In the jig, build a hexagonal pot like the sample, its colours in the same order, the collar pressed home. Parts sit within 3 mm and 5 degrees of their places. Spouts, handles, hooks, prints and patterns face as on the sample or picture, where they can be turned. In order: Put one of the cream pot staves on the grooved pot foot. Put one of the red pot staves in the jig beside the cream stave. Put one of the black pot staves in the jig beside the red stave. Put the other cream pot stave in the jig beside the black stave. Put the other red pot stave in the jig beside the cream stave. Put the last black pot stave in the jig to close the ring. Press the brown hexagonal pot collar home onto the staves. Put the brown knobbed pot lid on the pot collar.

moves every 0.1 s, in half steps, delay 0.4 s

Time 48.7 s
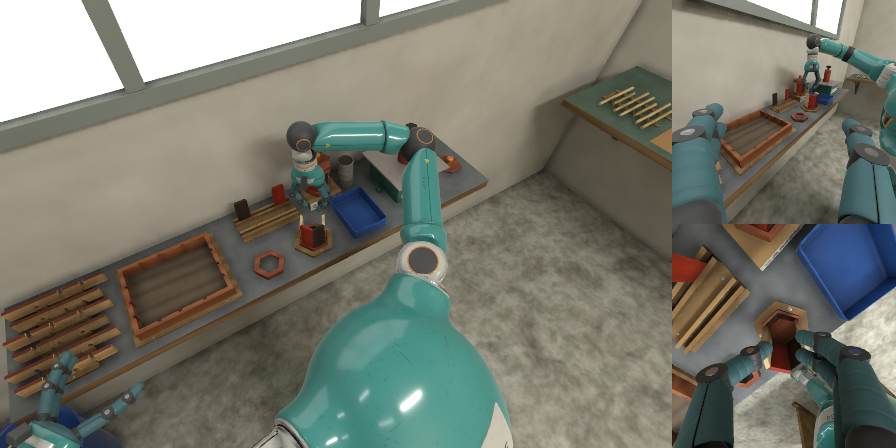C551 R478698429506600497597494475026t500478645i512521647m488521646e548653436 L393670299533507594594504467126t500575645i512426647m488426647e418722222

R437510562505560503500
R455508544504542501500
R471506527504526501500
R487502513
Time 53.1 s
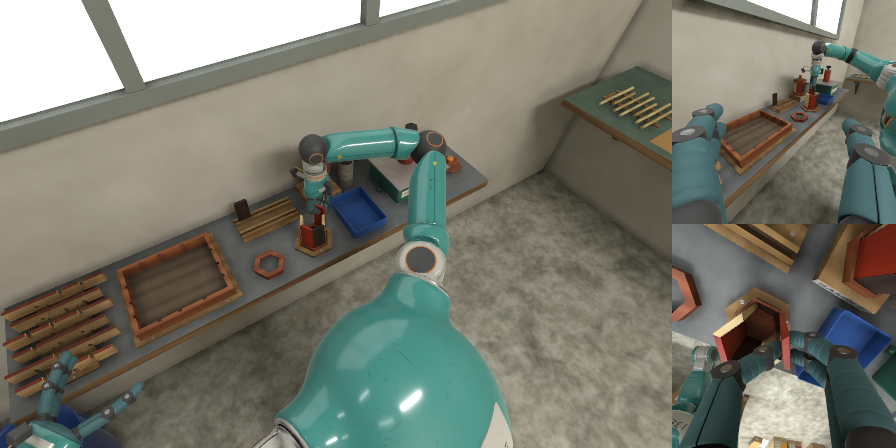C551 R486704427503600506549494587001t500492645i512510646m488511646e558655435 L393670299533507594594504467126t500575645i512426647m488426647e418722222

R500500498500498500500
R497500495498498499500
R496502491498498499500
R496504491
R496506493500498498500
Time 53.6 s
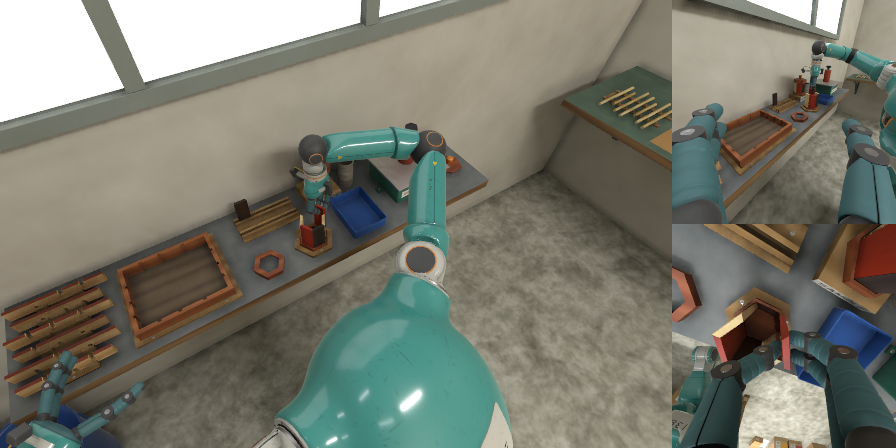C551 R486705426503600506549494587001t500492645i512510646m488511646e558655435 L393670299533507594594504467126t500575645i512426647m488426647e418722222

R497510497
R500512500
R500510502t500528482i500474486m500475487
R500510500
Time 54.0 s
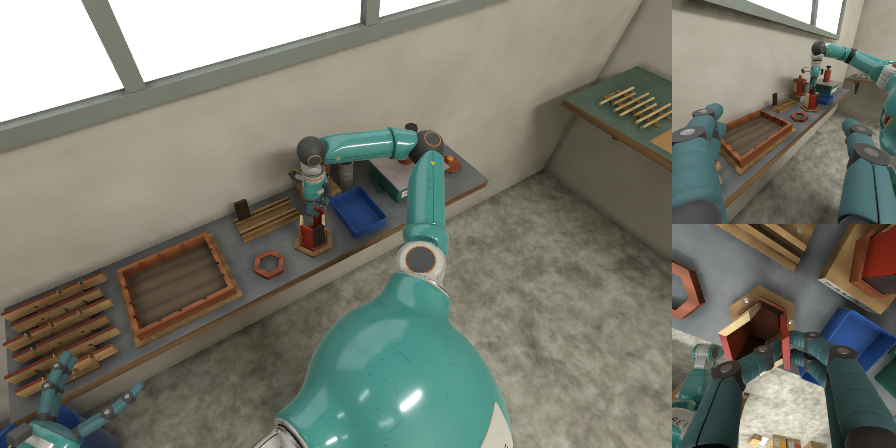C551 R485705425504600505547494588001t500492645i512510646m488511646e556656436 L393670299533507594594504467126t500575645i512426647m488426647e418722222

R500510500e504496499
R500510500
R500506500
hold
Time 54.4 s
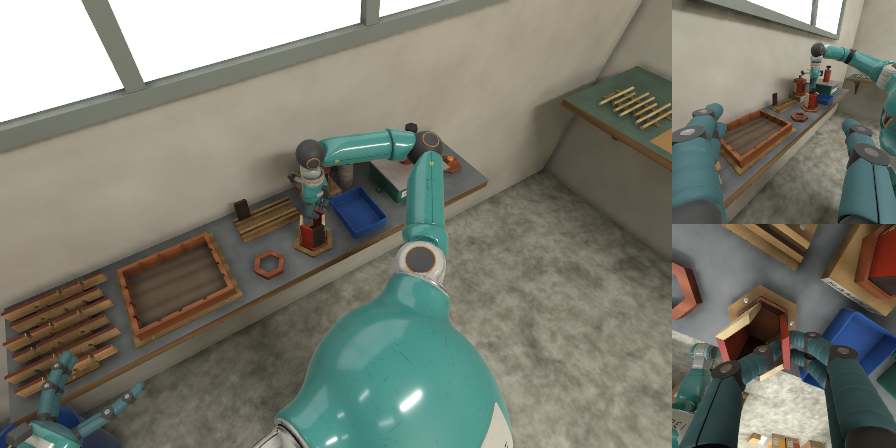C551 R485708425504600504547494588001t500492645i512510646m488511646e556656436 L393670299533507594594504467126t500575645i512426647m488426647e418722222

R502502500
hold
hold
R500500500t500522488i500480490m500481491
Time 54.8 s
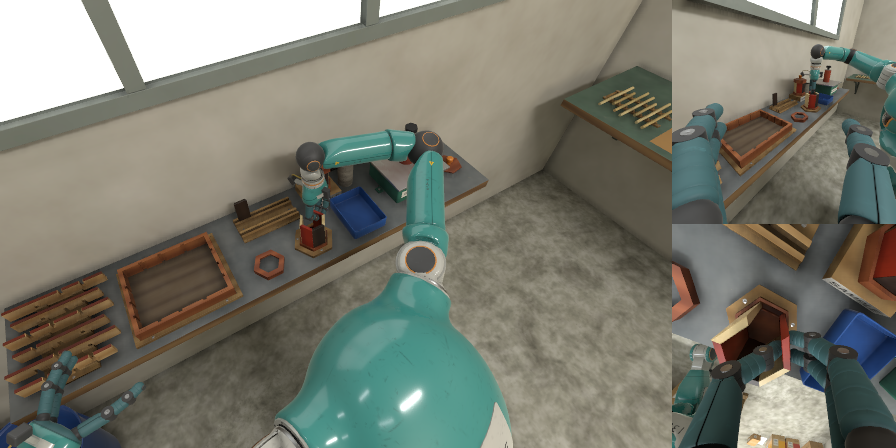C551 R485709425504600504547494588001t500492645i512510646m488511646e556656436 L393670299533507594594504467126t500575645i512426647m488426647e418722222

R500498500t500508496i500493497m500493497
R500496500t500499500i500501500m500501500
R498496500t500498500i500502500m500502500
R498494500t500497500i500503500m500503500
R500488500t500497500i500504500m500504500
R498472500500502500500t500489500i500509500m500509500
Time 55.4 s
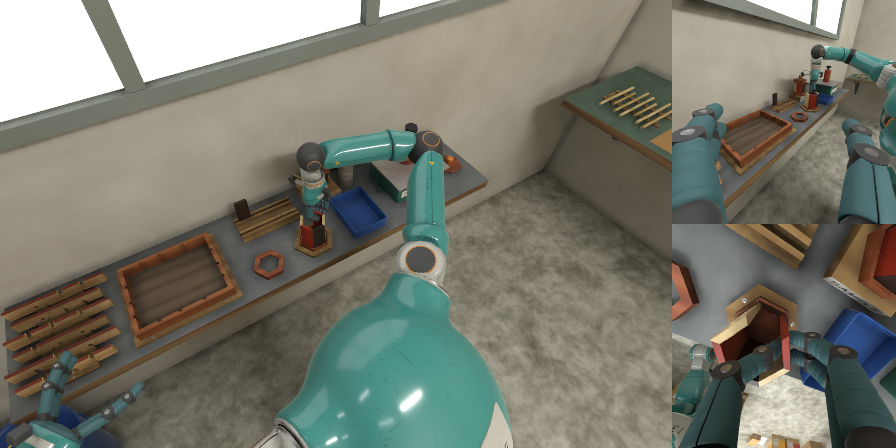C551 R486709425504600504547494588003t500491645i512511646m488511646e556656436 L393670299533507594594503467126t500575645i512426647m488426647e418722222

R492458502500508500500i500507500m500507500
R480454503500522500500
R466460506498538500500
R447472512499556502500
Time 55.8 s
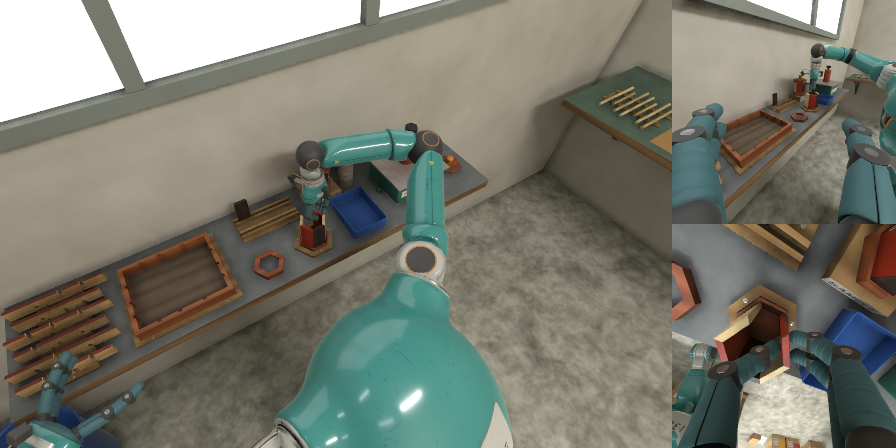C551 R485706425504600504548494588013t500486645i512516647m488516646e556655436 L393670299533507594594504467126t500575645i512426647m488426647e418722222

R431488514499572502500e434492499
R420500517500580502500
R414506518500584502500
R414510518500586502500
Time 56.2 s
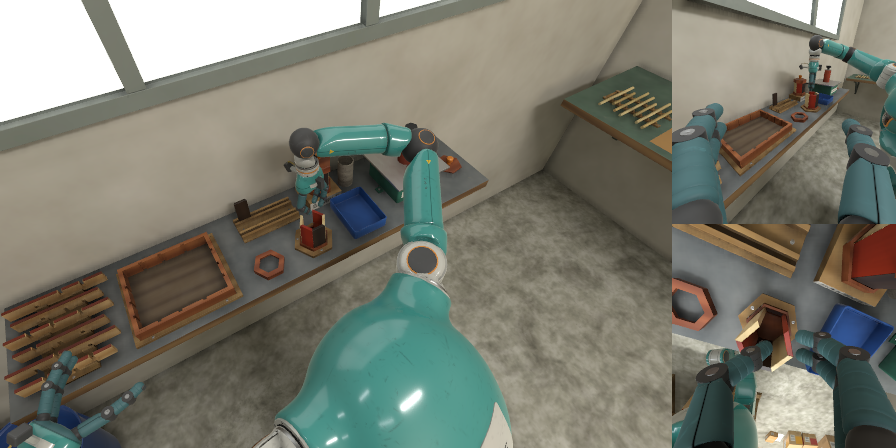C551 R478697426504600502570495571026t500478645i512521647m488521646e548654436 L393670299533507594594504467126t500575645i512426647m488426647e418722222

R414510518500584502500
R411508517501584504500
R411510517501584504500e424498475
R416510518503584503500
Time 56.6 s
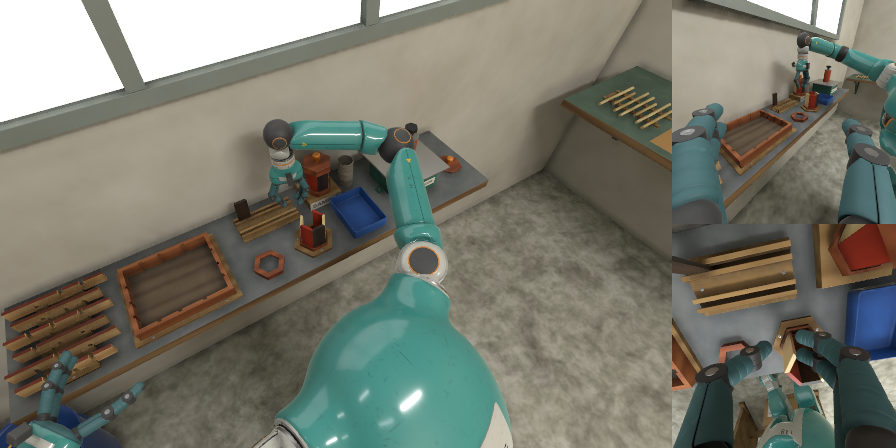C551 R462698429504600500597496524026t500478645i512521647m488521646e530653434 L393670299533507594594504467126t500575645i512426647m488426647e418722222

R420508517502584501500
R431506514502576501500
R445506511502564501500
R463504509502546501500
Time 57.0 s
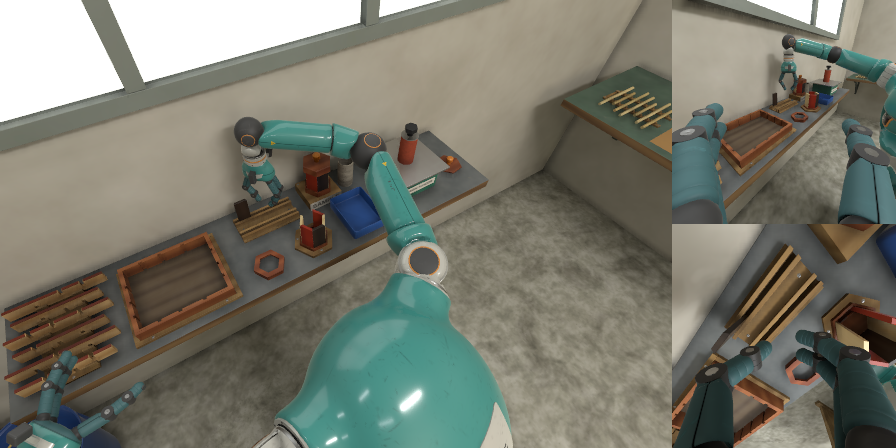C551 R443700433502600498592497461026t500478645i512521647m488521646e513654429 L393670299533507594594504467126t500575645i512426647m488426647e418722222

R479502505502528501500
R490500502502514501500
hold
hold
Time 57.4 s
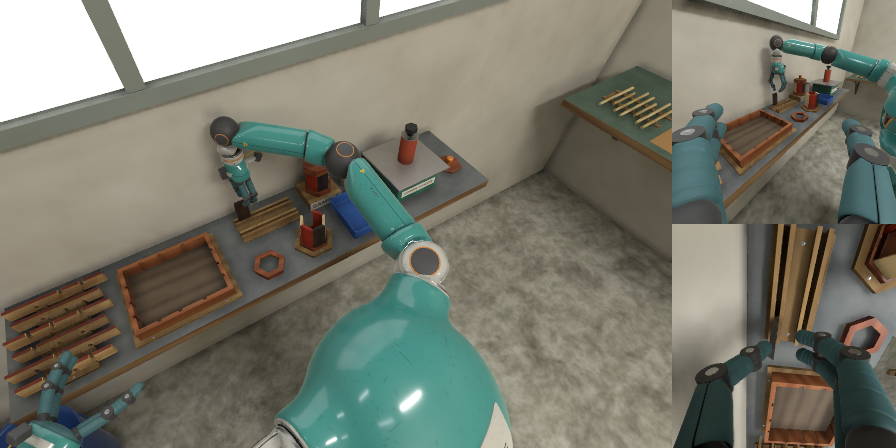C551 R428701436501600499559499420026t500478645i512521647m488521646e500655421 L393670299533507594594504467126t500575645i512426647m488426647e418722222

R499508502t500503500i500496500m500496500
R497516505t500504500i500495500
R497530505t500504500i500495500m500495500
R499538502t500504500i500495500m500495500
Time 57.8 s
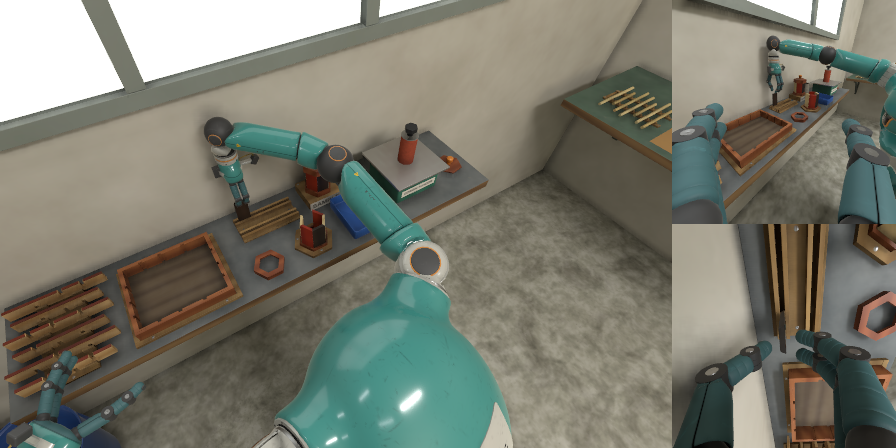C551 R426701436500600500551500414026t500478645i512521647m488521646e498655421 L393670299533507594594504467126t500575645i512426647m488426647e418722222

R500532500t500504500i500495500m500495500
R500520500t500504500i500495500m500495500
Rt500504500i500495500m500495500
R500502500t500504500i500495500m500495500
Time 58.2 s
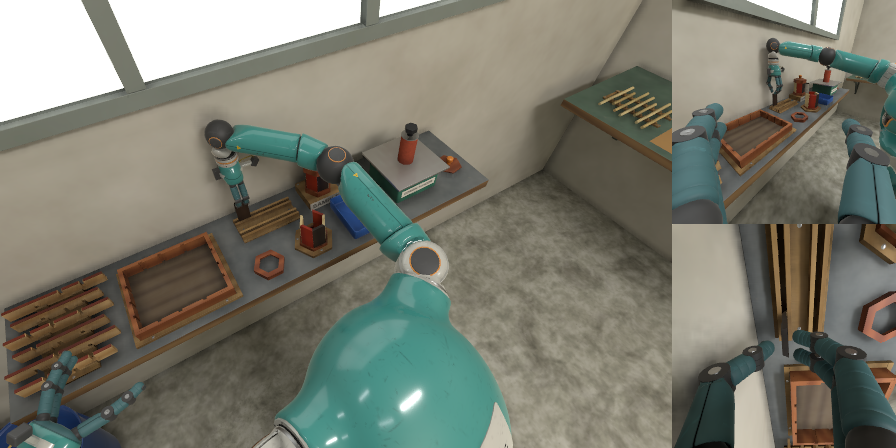C551 R426707437500600500552500414017t500482645i512516647m488516646e498658421 L393670299533507594594504467126t500575645i512426647m488426647e418722222

Rt500504500i500495500m500495500
Rt500499500i500494500m500495500
R500496500t500506498i500495498m500496498
R500492500t500518491i500486493m500487494
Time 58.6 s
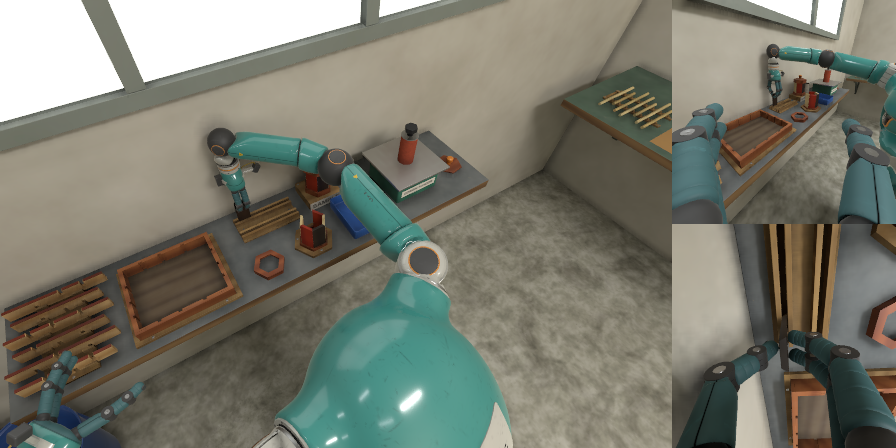C551 R426710437500600500552500414007t500487645i512510647m488511647e499659422 L393670299533507594594504467126t500575645i512426647m488426647e418722222

R500484500500496500500t500530482i500479488m500480488
R500476500500492500500t500531480i500477486m500477487
R504468499498478500500t500531480i500476486m500477487
R508462500500460500500t500530481
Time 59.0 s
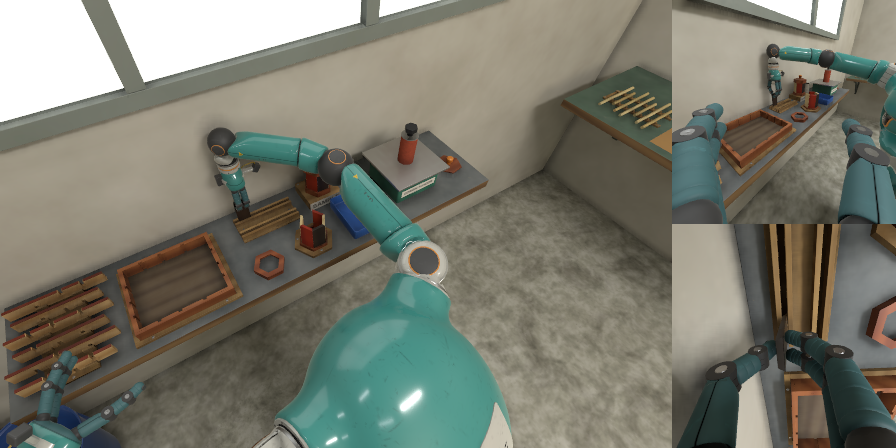C551 R426709437500600500552500414004t500487645i512508647m488508646e499659422 L393670299533507594594504467126t500575645i512426647m488426647e418722222

R515460501500438500500
R522462499500422498500t500529482
R533470499500414498500
R540478497500408498500
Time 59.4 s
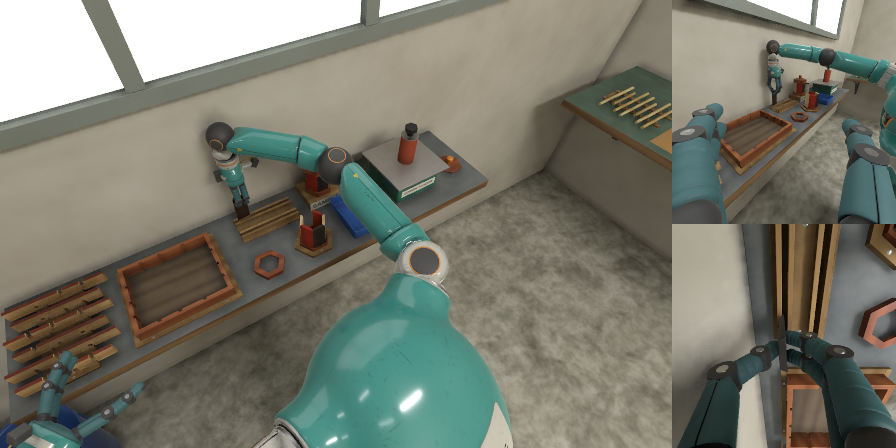C551 R426704437500600499562499422001t500489644i512508646m488508646e499656421 L393670299533507594594504467126t500575645i512426647m488426647e418722222

R551488496500408498500
R559494496500408498500
R563498496500408498500e567498530
R563500496500408498500e566496526
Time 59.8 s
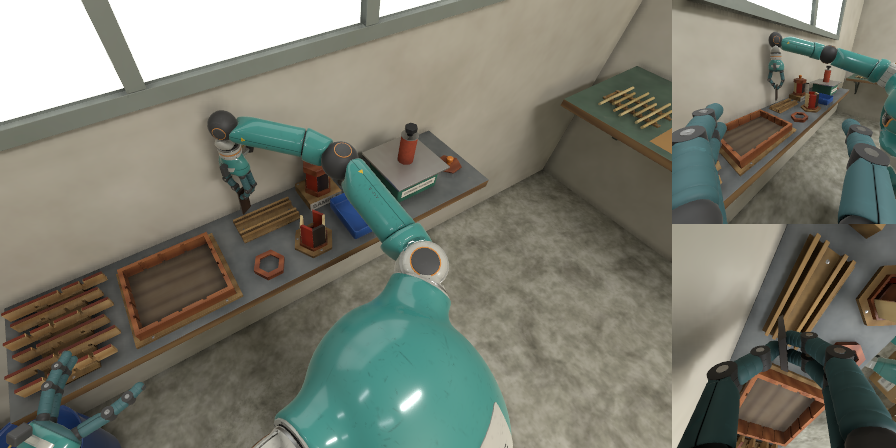C551 R432696437501600500595499470001t500489644i512508646m488508646e505653424 L393670299533507594594504467126t500575645i512426647m488426647e418722222

R563500496501408498500
R565500495501408498500
R565502497501410498500
R563502496502408500500
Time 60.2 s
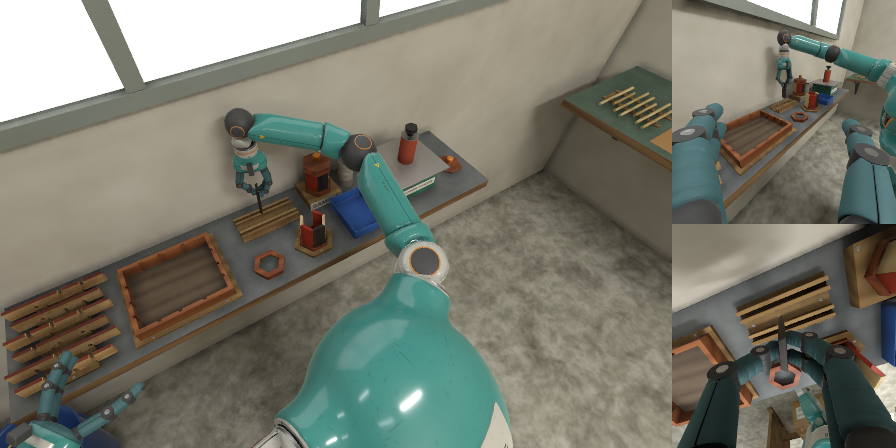C551 R445695436502600501592497539001t500489644i512508646m488508646e518652431 L393670299533507594594504467126t500575645i512426647m488426647e418722222

R558504493502408500500
R555508489501408498500
R548514487500412498500e556500503
R543520482500416500500
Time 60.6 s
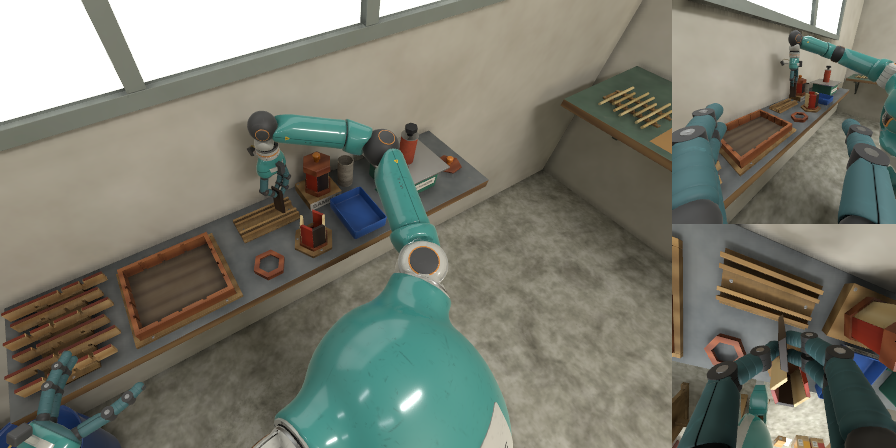C551 R459695435502600504546495589001t500489644i512508646m488508646e533654435 L393670299533507594594503467126t500575645i512426647m488426647e418722222

R536524479502430500500
R528528479502448500500
R518524481500470500500
R511518485498488500500
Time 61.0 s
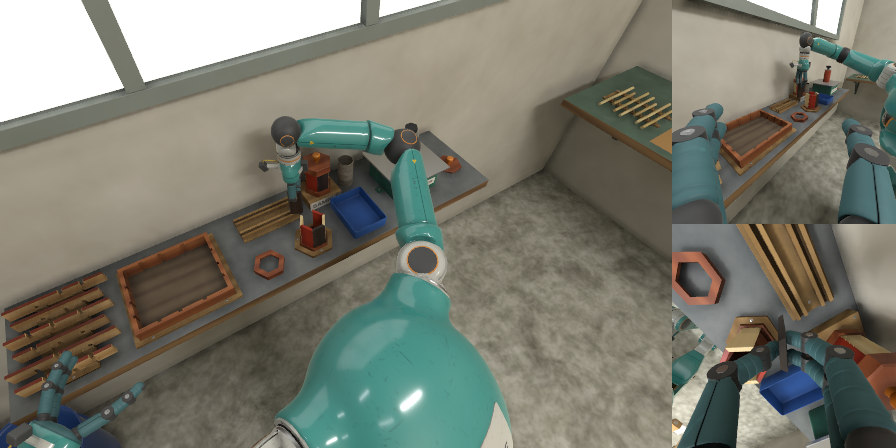C551 R471698432499600505480495598001t500489644i512508646m488508646e546654436 L393670299533507594594503467126t500575645i512426647m488426647e418722222

R505512488
R503508493
R501504498
hold
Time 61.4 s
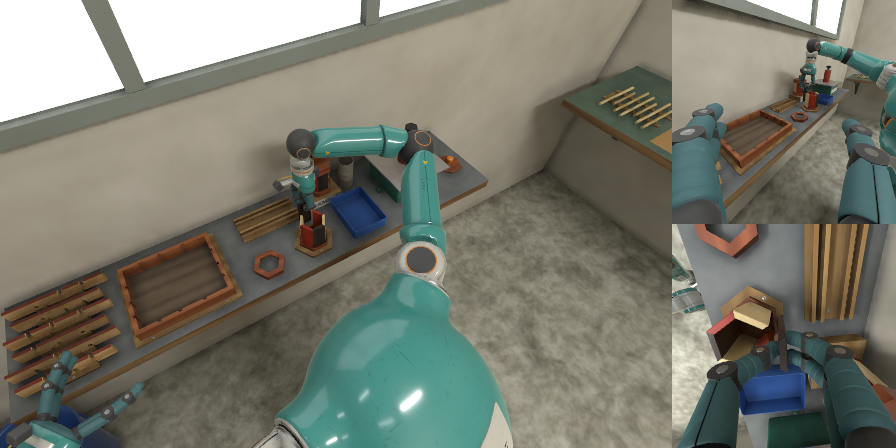C551 R476703428497600505448494585001t500489644i512508646m488508646e552656436 L393670299533507594594504467126t500575645i512426647m488426647e418722222

hold
R500502500498500499500
R500502498493500496500
R498504499490500494500
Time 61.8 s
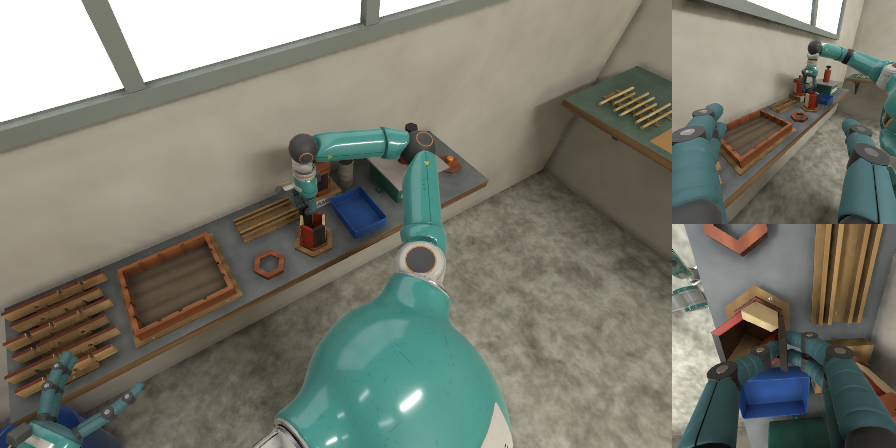C551 R477704427497600505448494585001t500489644i512508646m488508646e552656436 L393670299533507594594504467126t500575645i512426647m488426647e418722222

R498508499493500496500
R500510498495500497500
R500508498
R500506498
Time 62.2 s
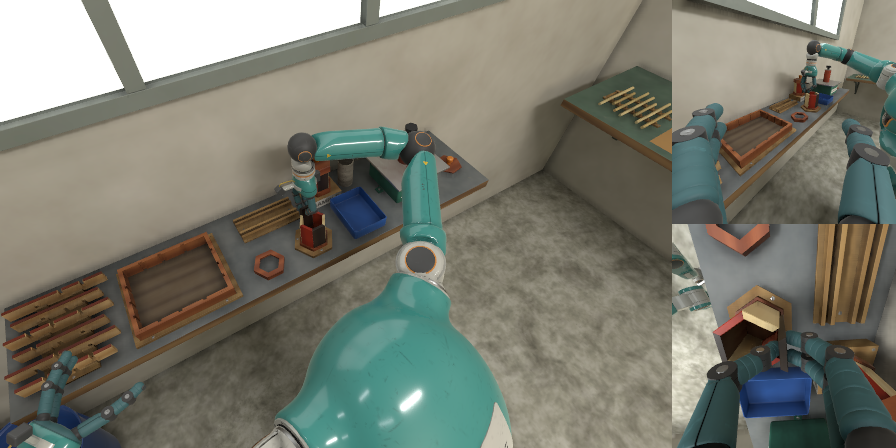C551 R477705426499600500448499585001t500489644i512508646m488508646e551657436 L393670299533507594594504467126t500575645i512426647m488426647e418722222

R500506500
R500506500
R502508500502500501500
R501510498505500503500
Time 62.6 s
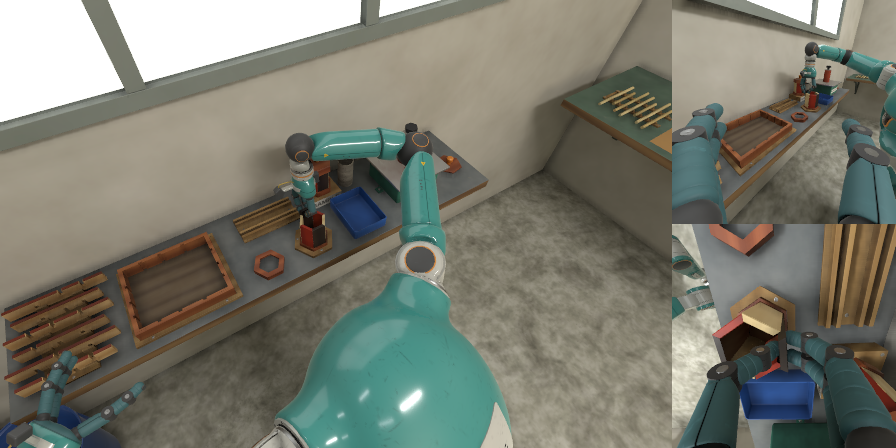C551 R477707426501600498448502585001t500489644i512508646m488508646e550658437 L393670299533507594594504467126t500575645i512426647m488426647e418722222

R503510495507500504500
R503508493507500504500
R503506495505500505500
R501504498505500503500
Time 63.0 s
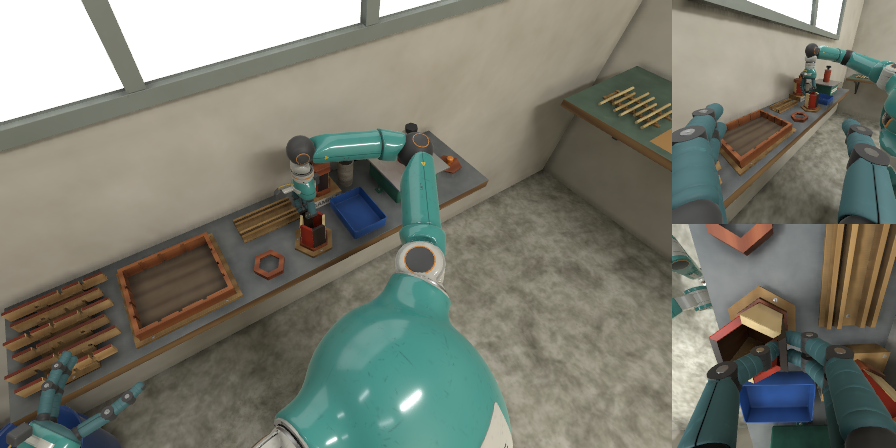C551 R477709426499600501448499585001t500489644i512508646m488508646e551658437 L393670299533507594594504467126t500575645i512426647m488426647e418722222

hold
R500502500
Rt500529483i500475485m500476487
hold
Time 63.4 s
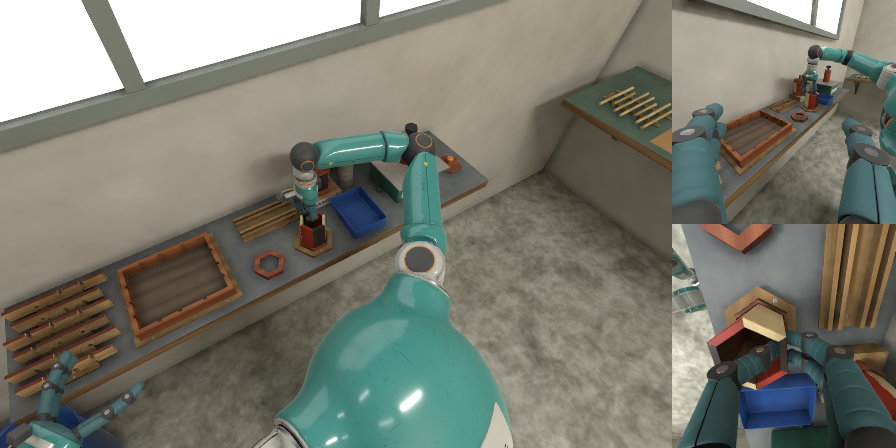C551 R478710425496600505448494585001t500489644i512508646m488508646e553658437 L393670299533507594594504467126t500575645i512426647m488426647e418722222

Rt500517492i500485493m500486494
R500500500t500502500i500498500m500499500
Rt500499500i500501500m500501500
R500498500t500498500i500502500m500502500
R500496500t500497499i500503499m500503499
R500492500t500493499i500510499m500509499
R497480497498500499500t500482500i500518499m500517499
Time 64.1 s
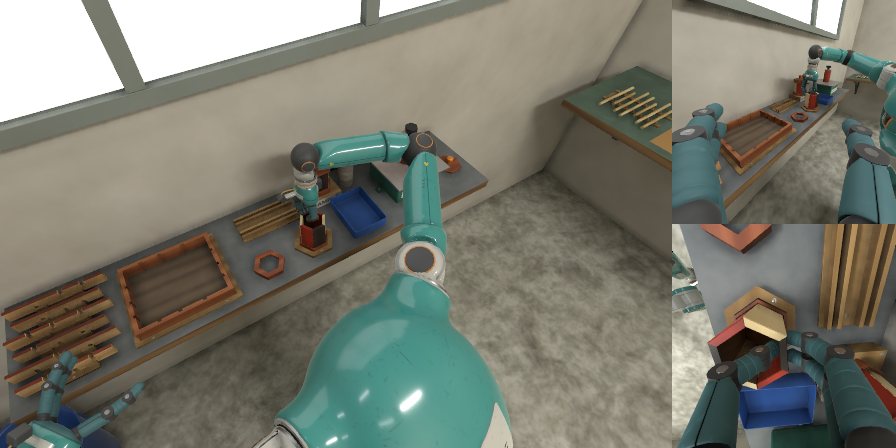C551 R478710425496600505448494585004t500488645i512509647m488509647e553658437 L393670299533507594594504467126t500575645i512426647m488426647e418722222

R492464492t500476501i500524500m500524500
R481458480t500472501i500527500m500527501
R467462465498500499500t500472501i500528501m500529501e454486498
R453476449t500473500i500529500m500529500e436486497
